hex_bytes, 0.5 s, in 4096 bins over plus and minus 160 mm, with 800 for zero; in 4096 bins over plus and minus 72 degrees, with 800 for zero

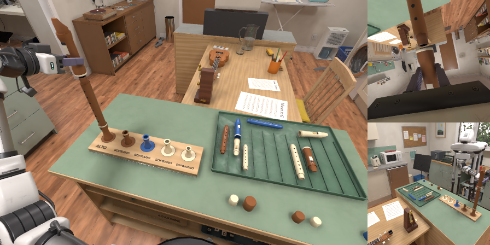R -348 251 554, 40 34 85, -90 0 43, 33. Base. Camera 646, 0 69 73, 100 0 0

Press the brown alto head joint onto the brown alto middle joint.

892808846800800800FE6800800800
